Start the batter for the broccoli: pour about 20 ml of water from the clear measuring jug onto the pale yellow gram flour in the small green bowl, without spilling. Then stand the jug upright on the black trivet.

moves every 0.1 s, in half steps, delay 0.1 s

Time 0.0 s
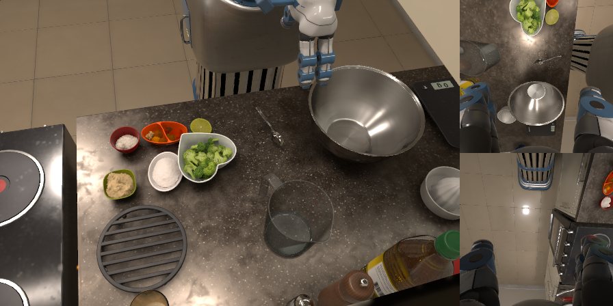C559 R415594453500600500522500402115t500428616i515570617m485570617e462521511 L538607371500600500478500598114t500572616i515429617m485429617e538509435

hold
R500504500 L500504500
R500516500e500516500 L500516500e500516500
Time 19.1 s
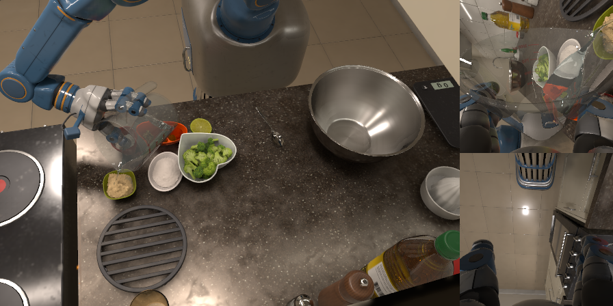C559 R415622453500600500522500402115t500428616i515570617m485570617e462549511 L458656363591536480462592489104t500569617i515440618m485443619e465587391

L504502506488500506500
L502498508486500507500
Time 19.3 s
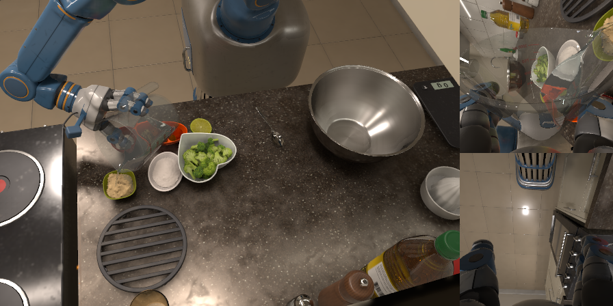C559 R415622453500600500522500402115t500428616i515570617m485570617e462549511 L458657364590537479460590485104t500569617i515440618m485443619e465586391

L502494506488500506500
L502492504492500504500
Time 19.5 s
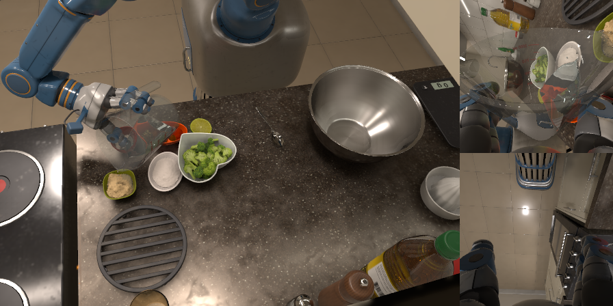C559 R415622453500600500522500402115t500428616i515570617m485570617e462549511 L459657365589538477457588480104t500569617i515440618m485443619e465584392

L502494504494500502500
hold
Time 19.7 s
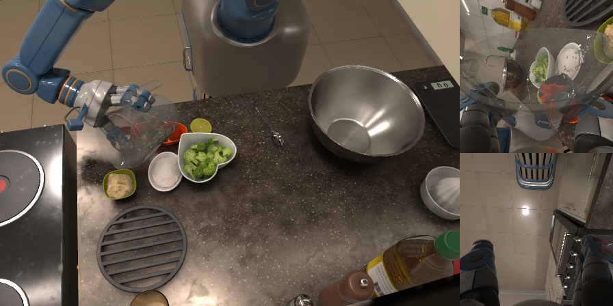C559 R415622453500600500522500402115t500428616i515570617m485570617e462549511 L459656365589539476456587478104t500569617i515440618m485443619e466583392

hold
L500498500500500500500
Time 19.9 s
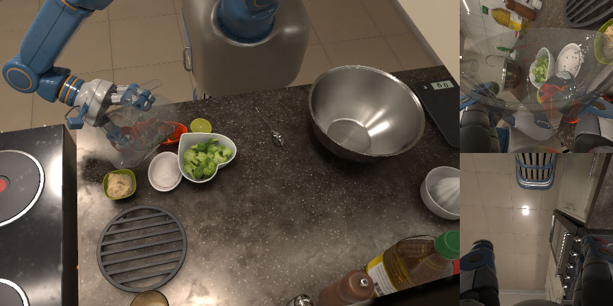C559 R415622453500600500522500402115t500428616i515570617m485570617e462549511 L459656365589539475455587477104t500569617i515440618m485443619e466582393

hold
hold
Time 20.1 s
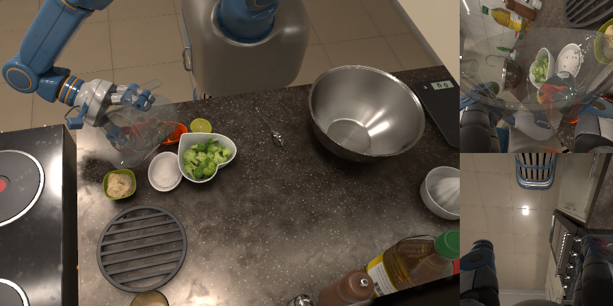C559 R415622453500600500522500402115t500428616i515570617m485570617e462549511 L459656365589539475455587477104t500569617i515440618m485443619e466582393

hold
hold
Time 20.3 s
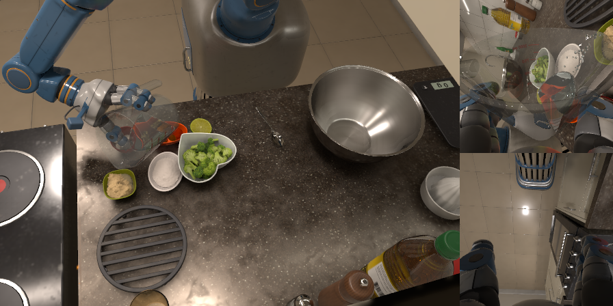C559 R415622453500600500522500402115t500428616i515570617m485570617e462549511 L459656365589539475455587477104t500569617i515440618m485443619e466582393

hold
hold
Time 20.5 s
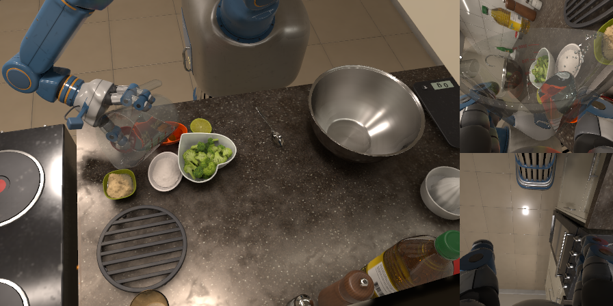C559 R415622453500600500522500402115t500428616i515570617m485570617e462549511 L459656365589539475455587477104t500569617i515440618m485443619e466582393

hold
hold
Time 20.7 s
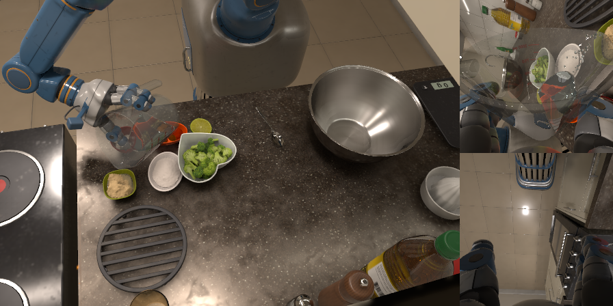C559 R415622453500600500522500402115t500428616i515570617m485570617e462549511 L459656365589539475455587477104t500569617i515440618m485443619e466582393

hold
hold
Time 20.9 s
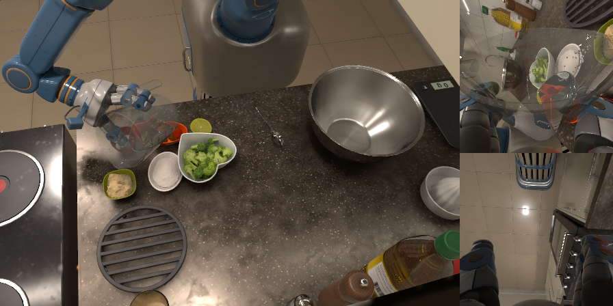C559 R415622453500600500522500402115t500428616i515570617m485570617e462549511 L459656365589539475455587477104t500569617i515440618m485443619e466582393

L502498500502500498500i497521501m502521500
L500498498506500498500
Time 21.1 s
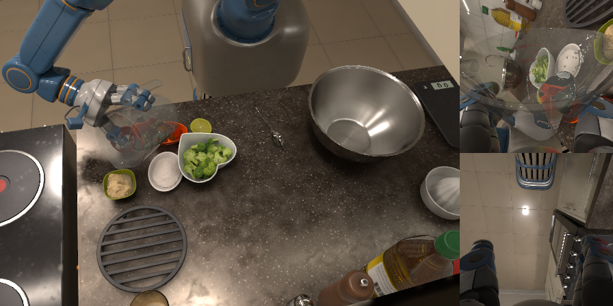C559 R415622453500600500522500402115t500428616i515570617m485570617e462549511 L459656365589539476455587477104t500569617i515440618m485443619e466582393

L500500498508500496500
L500502498510500494500
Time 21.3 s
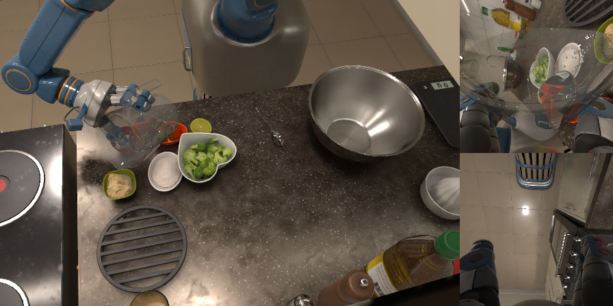C559 R415622453500600500522500402115t500428616i515570617m485570617e462549511 L459656365589539477456588480104t500569617i515440618m485443619e466583392

L500502496510500494500
L498502496510500494500
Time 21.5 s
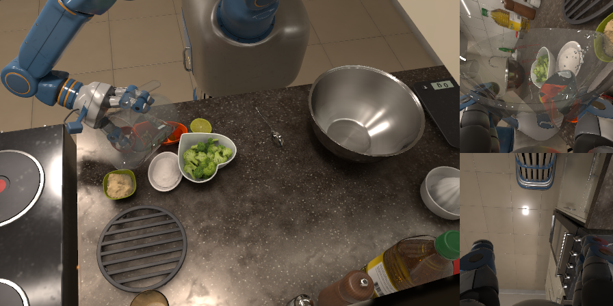C559 R415622453500600500522500402115t500428616i515570617m485570617e462549511 L459657364590537478459590483104t500569617i514440618m484443619e465584392

L498498498508500496500
L500494498506500496500
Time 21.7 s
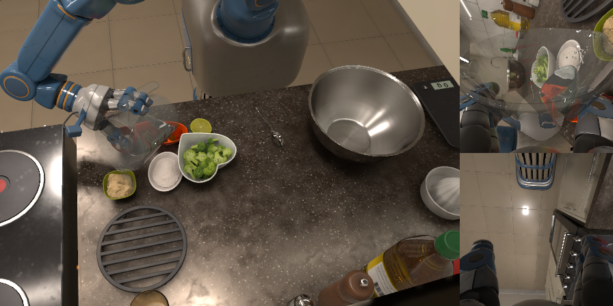C559 R415622453500600500522500402115t500428616i515570617m485570617e462549511 L458657364591536479461591486104t500569617i514440618m484443619e465586391

L500494498506500498500
L500496498504500498500
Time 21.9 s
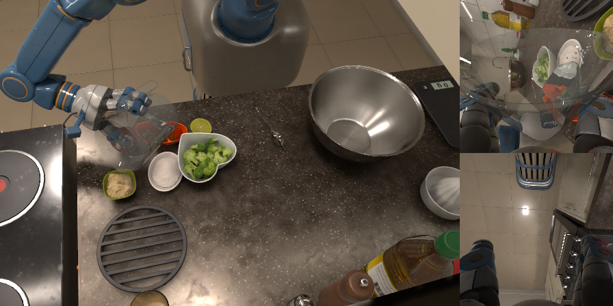C559 R415622453500600500522500402115t500428616i515570617m485570617e462549511 L458656363591536480462592488104t500569617i514440618m484443619e465586391

L500496500504500498500
L502496500
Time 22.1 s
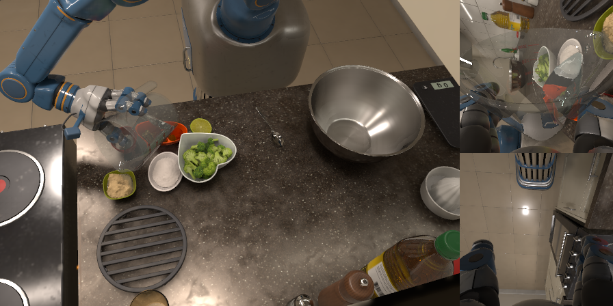C559 R415622453500600500522500402115t500428616i515570617m485570617e462549511 L458656363592535481462592489104t500569617i514440618m484443619e465587391

hold
Le494496508
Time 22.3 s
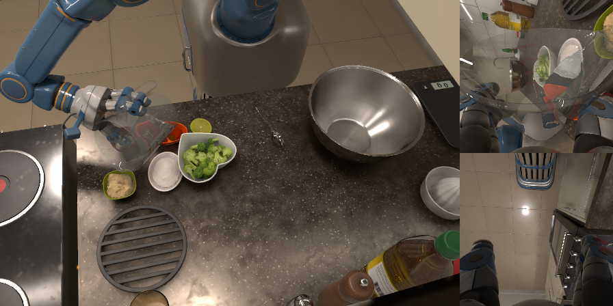C559 R415622453500600500522500402115t500428616i515570617m485570617e462549511 L458656363592535481462592490104t500569617i514440618m484443619e465587391

L500498500
Le492498510
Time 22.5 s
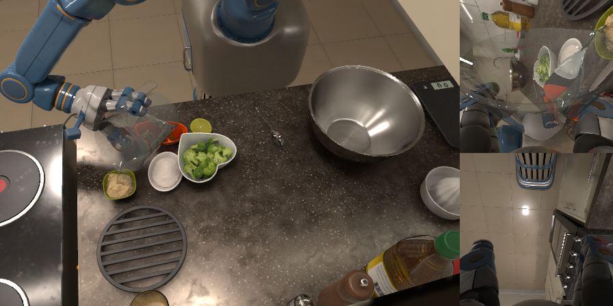C559 R415622453500600500522500402115t500428616i515570617m485570617e462548511 L458656363592535481463592490104t500569617i514440618m484443619e464586392

hold
hold
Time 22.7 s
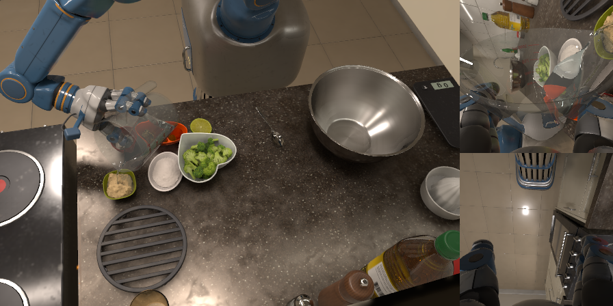C559 R415622453500600500522500402115t500428616i515570617m485570617e462548511 L458656363592535481463592490104t500569617i514440618m484443619e464586393

L502502502496500502500
L502504506490500504500
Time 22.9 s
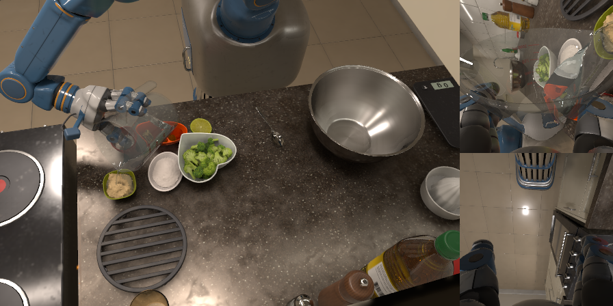C559 R415622453500600500522500402115t500428616i515570617m485570617e462548511 L458656363592535481462592490104t500569617i514440618m484443619e464586393

L504502508486500507500
L504498508486500507500
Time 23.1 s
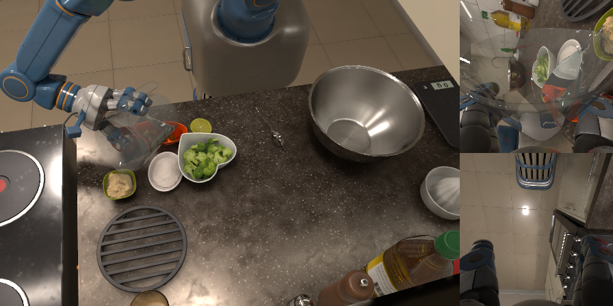C559 R415622453500600500522500402115t500428616i515570617m485570617e462548511 L458657364591536479460591486104t500569617i514440618m484443619e464585393

L504494506488500506500
L502494504490500506500
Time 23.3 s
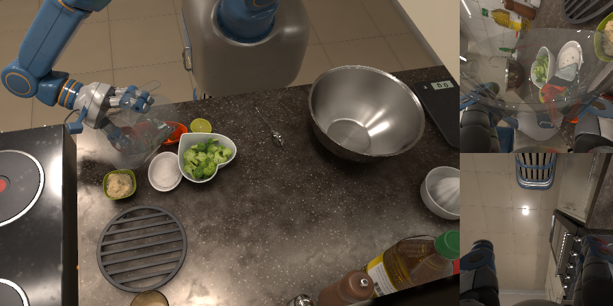C559 R415622453500600500522500402115t500428616i515570617m485570617e462548511 L459657365590538477458589481104t500569617i514440618m484443619e464584394

L502496504492500502500
hold
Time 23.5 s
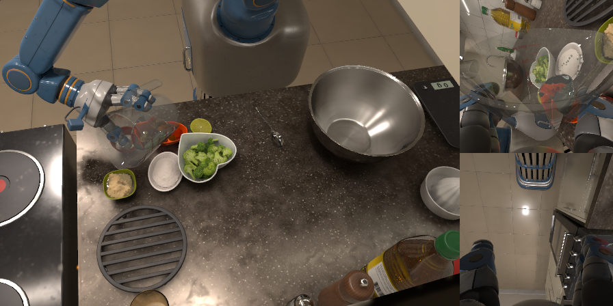C559 R415622453500600500522500402115t500428616i515570617m485570617e462548511 L459656365589539476456587479104t500569617i514440618m484443619e465582394

L500498502498500500500
hold
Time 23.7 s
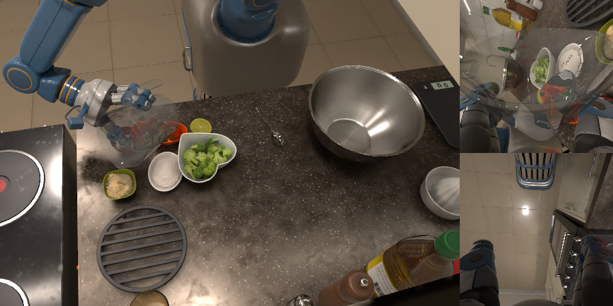C559 R415622453500600500522500402115t500428616i515570617m485570617e462548511 L459656365589539475456587477104t500569617i514440618m484443619e465582395

hold
hold
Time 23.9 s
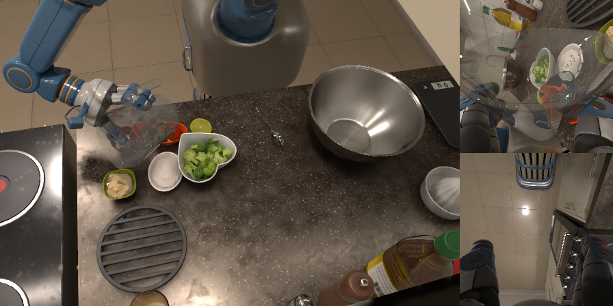C559 R415622453500600500522500402115t500428616i515570617m485570617e462548511 L459656365589539475456587477104t500569617i514440618m484443619e465582395

hold
hold
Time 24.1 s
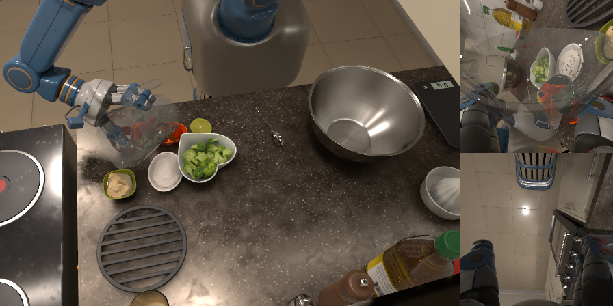C559 R415622453500600500522500402115t500428616i515570617m485570617e462548511 L459656365589539475456587477104t500569617i514440618m484443619e465582395

hold
hold
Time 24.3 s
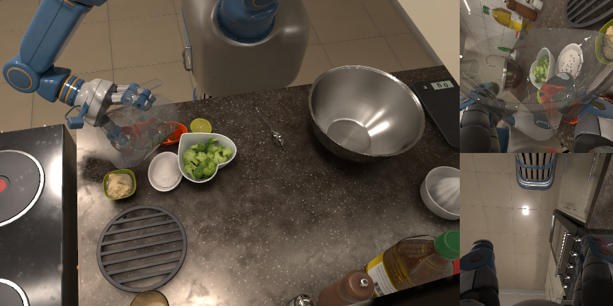C559 R415622453500600500522500402115t500428616i515570617m485570617e462548511 L459656365589539475456587477104t500569617i514440618m484443619e465582395

hold
hold
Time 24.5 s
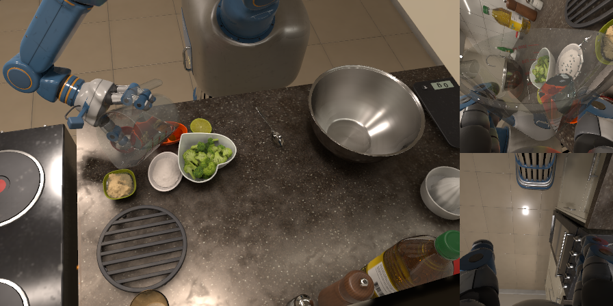C559 R415622453500600500522500402115t500428616i515570617m485570617e462548511 L459656365589539475456587477104t500569617i514440618m484443619e465582395

hold
hold
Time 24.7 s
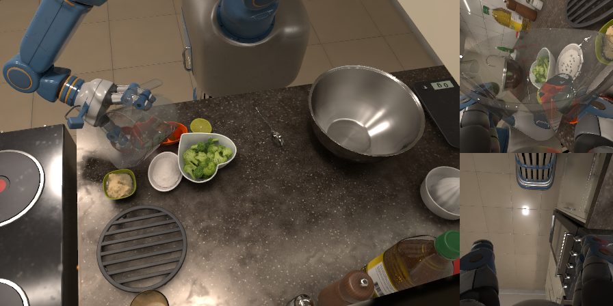C559 R415622453500600500522500402115t500428616i515570617m485570617e462548511 L459656365589539475456587477104t500569617i514440618m484443619e465582395

L500496500496500502500
L502492500488500506500t500483505i499521501
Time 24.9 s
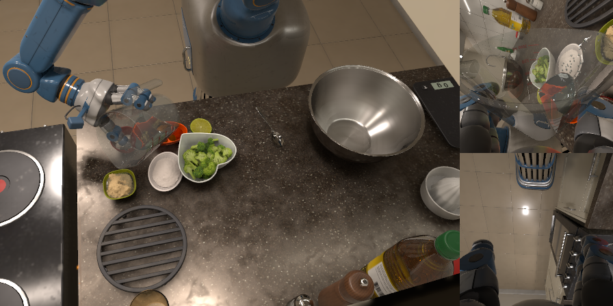C559 R415622453500600500522500402115t500428616i515570617m485570617e462548511 L459656365589539475456587477104t500569617i514440618m484443619e465582395

L502486496480500511500
L502480492472500513500
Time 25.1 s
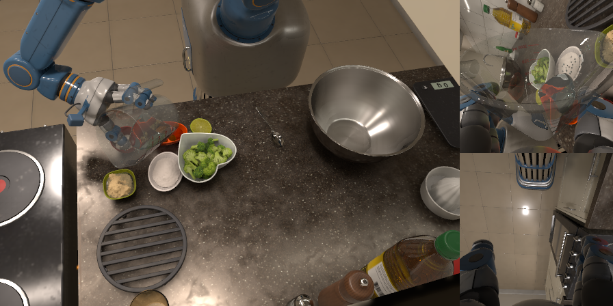C559 R415622453500600500522500402115t500428616i515570617m485570617e462548511 L459655365587540473453583472104t500569617i515441618m484444619e465580395

L503480484469500515500
L503480474469500515500
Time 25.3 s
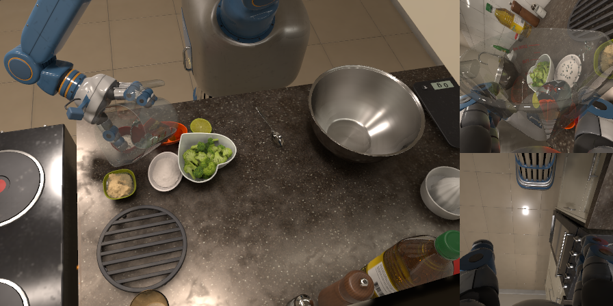C559 R415622453500600500522500402115t500428616i515570617m485570617e462548511 L459653364585542468448577463104t500570616i515441618m484444619e466577396

L505480464469498515500
L506480456467498515500
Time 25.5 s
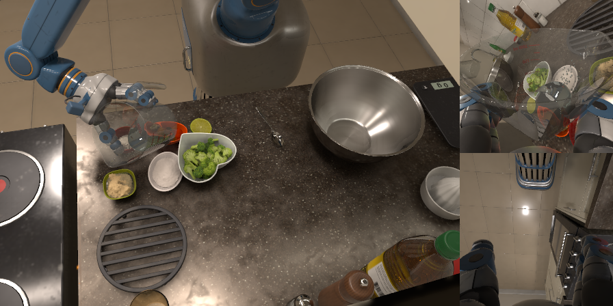C559 R415622453500600500522500402115t500428616i515570617m485570617e462548511 L460651360583543464444569454104t500570616i515441618m484444619e468575397

L506480446467500515500
L506482440467502515500
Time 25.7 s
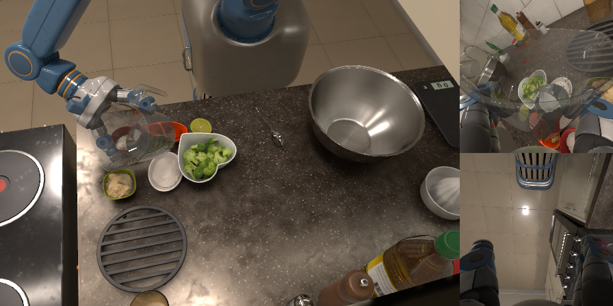C559 R415622453500600500522500402115t500428616i515570617m485570617e462548511 L460650356581543460441561447104t500570616i515441618m484444619e469573397

L507486432467500515500
L507490426469500515500
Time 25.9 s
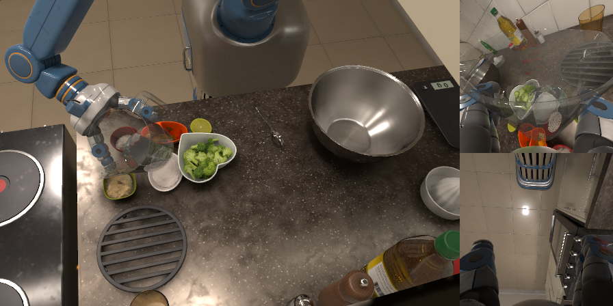C559 R415622453500600500522500402115t500428616i515570617m485570617e462548511 L460648350578543454437550440104t500570616i515441618m484444619e470572397

L509496420469500515500
L509500416467500515500
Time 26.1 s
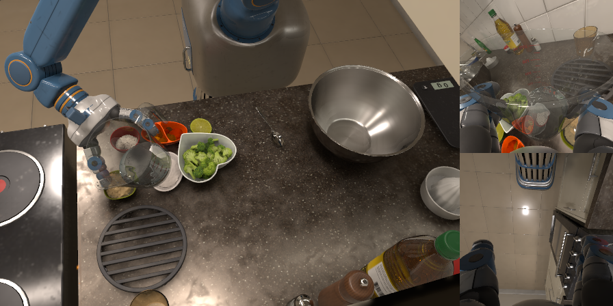C559 R415622453500600500522500402115t500428616i515570617m485570617e462548511 L461647339575541448434536434104t500570616i515441618m484444619e471572396

L509508414469502515500
L509516418471502515500
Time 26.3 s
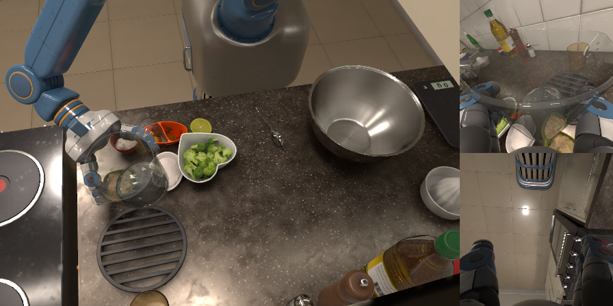C559 R415622453500600500522500402115t500428616i515570617m485570617e462548511 L462647330573539443433523430104t500570616i515441618m484444619e471574394

L507526428474500513500
L506534440478500511500
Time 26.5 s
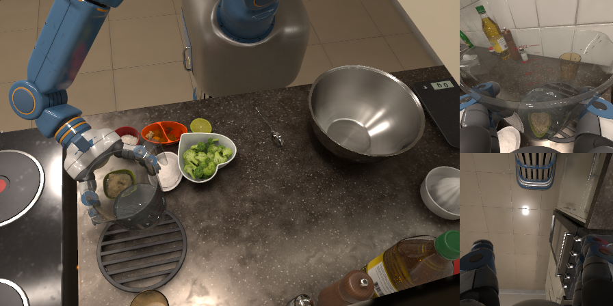C559 R415622453500600500522500402115t500428616i515570617m485570617e462548511 L463650321570537439432512428104t500570616i515441618m484444619e470577391

L504540456486502507500
L503540470492502502500
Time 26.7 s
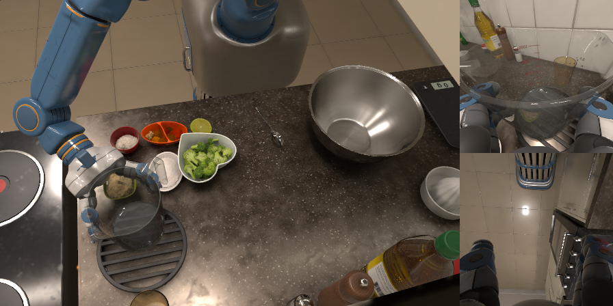C559 R415622453500600500522500402115t500428616i515570617m485570617e462548511 L463654315569535437431504427104t500570616i515441618m484444619e469582389

L503536484
L502532492
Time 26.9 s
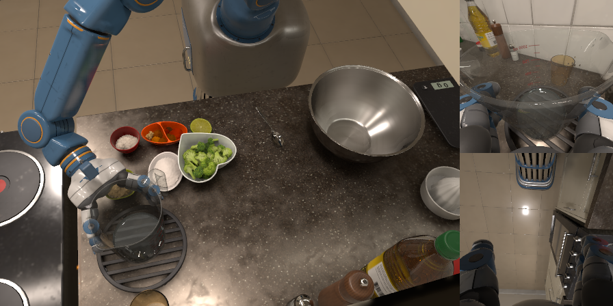C559 R415622453500600500522500402115t500428616i515570617m485570617e462548511 L463658312569534436431502428104t500570616i515441618m484444619e468587387

L502522498
L500514500
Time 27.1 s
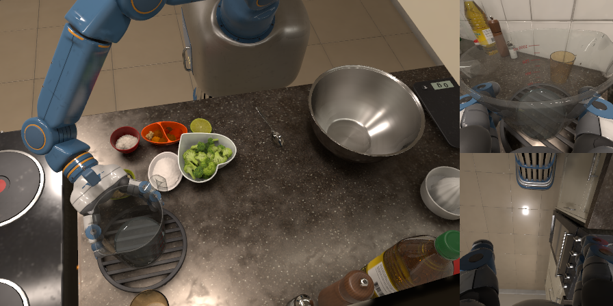C559 R415622453500600500522500402115t500428616i515570617m485570617e462548511 L463662311569534436431502428104t500570616i515441618m484444619e467590386

Lt500482506m504521500
hold
